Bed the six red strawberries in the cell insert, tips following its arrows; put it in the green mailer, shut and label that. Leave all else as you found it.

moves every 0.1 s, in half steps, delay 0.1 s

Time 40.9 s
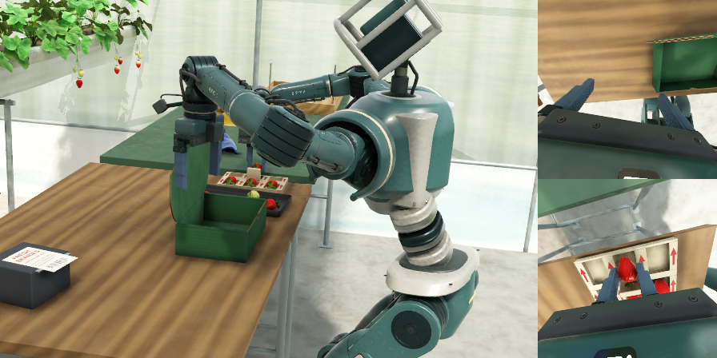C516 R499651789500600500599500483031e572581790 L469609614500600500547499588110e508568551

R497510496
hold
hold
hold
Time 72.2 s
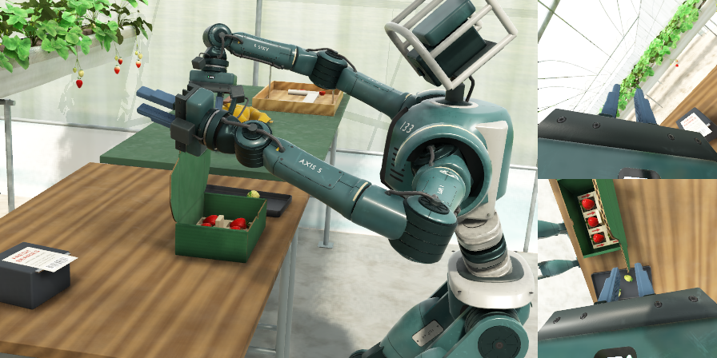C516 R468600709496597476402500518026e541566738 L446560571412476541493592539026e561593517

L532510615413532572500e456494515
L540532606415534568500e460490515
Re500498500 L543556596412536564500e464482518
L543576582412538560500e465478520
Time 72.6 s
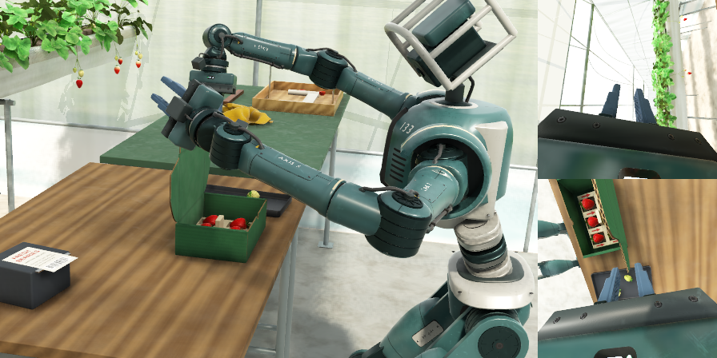C516 R468600708496597476402500518026e541566737 L453561595442475578447584488026e552593521

L543592564413540556500e467474520
L539604541415542550500e472468519
L533604514418542543500e474466519
L528600487421540537500e478464517
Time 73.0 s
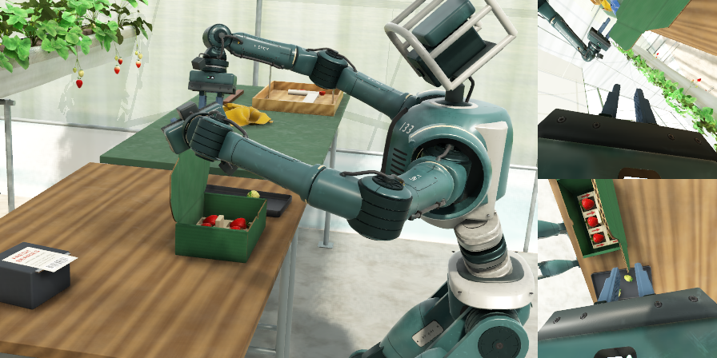C516 R468600709496597476402500518026e541566737 L462579608472513595413537469026e545587525

L524596465424538529500e482464516
L520584448427536523500e484464516
L516570433432534516500e486464516
L513554425436530510500e490466515
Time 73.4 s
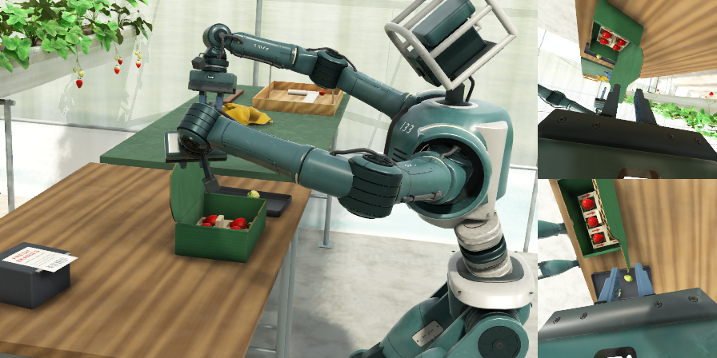C516 R468600708496597476402500518026e541566737 L467599602490559580401502486026e541580528

L512540421443526505500e494466513
L512528419449522504500e499468510
L511516425456518501500e501474508
L510508433462514497500e501478508
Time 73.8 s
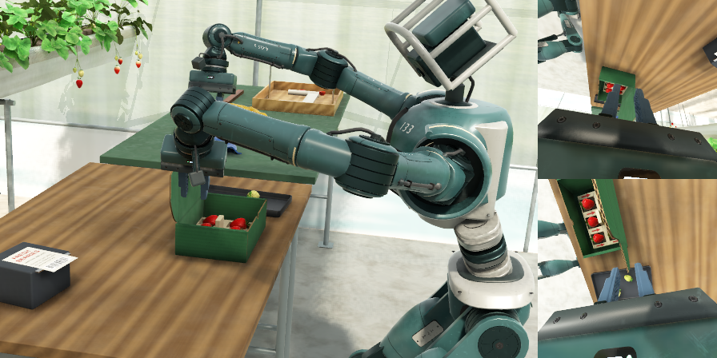C516 R468600709496597476402500518026e541566737 L470608585499587550400494507026e540573531

L509504445468510496500e499480508
L507500457476506497500e503484504
L506498468484504498500
L504498482490504499500
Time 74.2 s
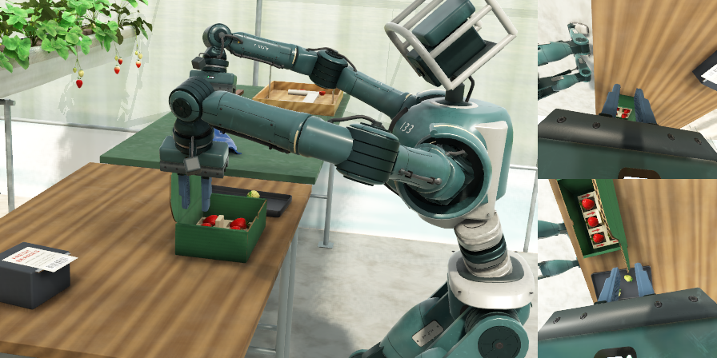C516 R468600708496597476402500518026e541566737 L472609572504596528401499516026e540569532

hold
hold
hold
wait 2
L498500502
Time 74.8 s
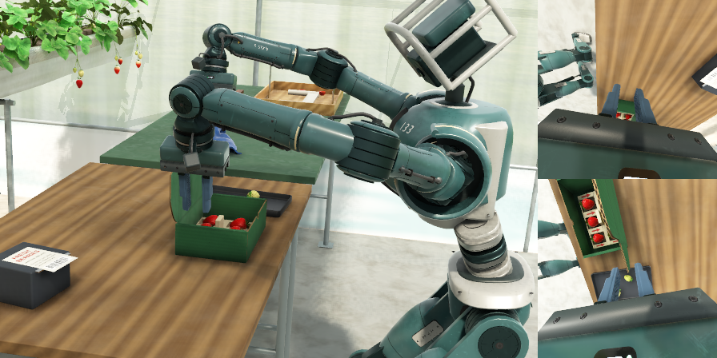C516 R468600708496597476402500518026e541566737 L472609570504597524402500518026e540568532

hold
hold
hold
L481490524
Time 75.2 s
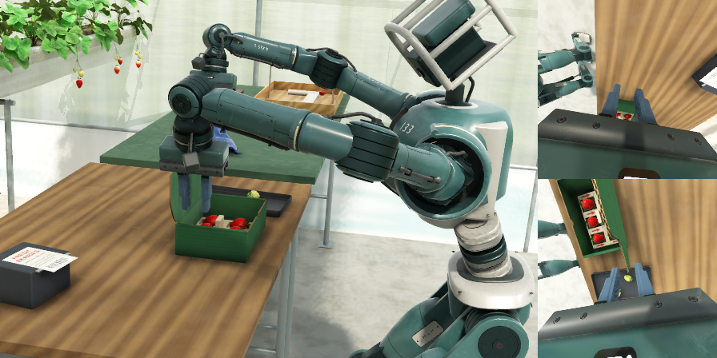C516 R468600708496597476402500518026e541566737 L472609570504597524402500518026e540568533

L460476552
L446468582
L448466600
L456470614
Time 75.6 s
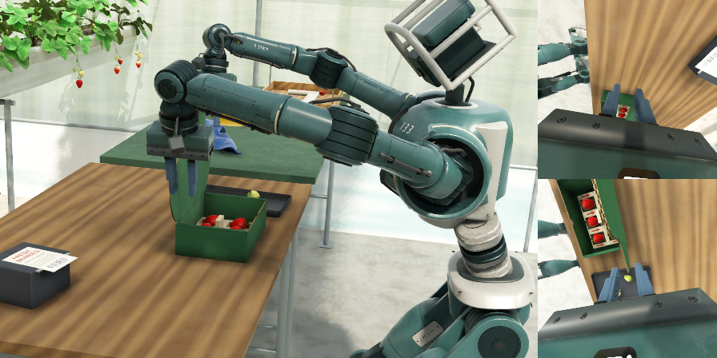C516 R468600709496597476402500518026e541566737 L464604583505597524402500518026e533564541

L466474619e455474587
L475478622e461476588
L481478623e465482588
L483482625e469490593
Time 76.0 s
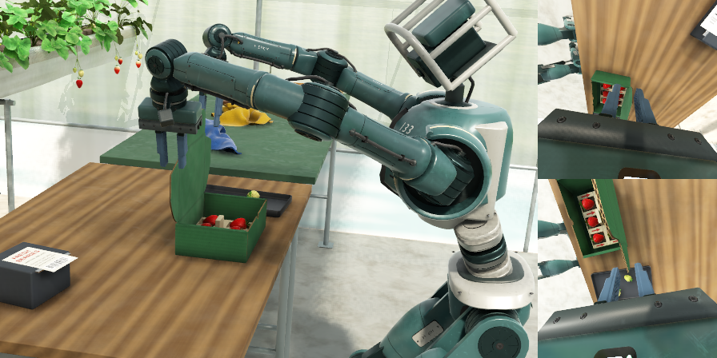C516 R468600709496597476402500518026e541566737 L457598608504597523402500518026e522559560

L484488617e472496595
L489508591e479504570
L495526556500498500500
L497524526
